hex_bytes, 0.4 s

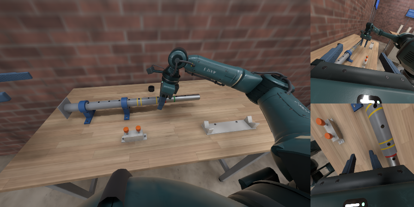R 24 313 366, -26 97 -3, 9 5 99, 40. L -368 139 237, 91 7 41, 41 -1 -91, 110. Base. Camera 433, 0 65 76, 100 0 0

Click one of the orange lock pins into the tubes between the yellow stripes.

96E4458AA6B0AA39EFA23800800800800800800000800800800
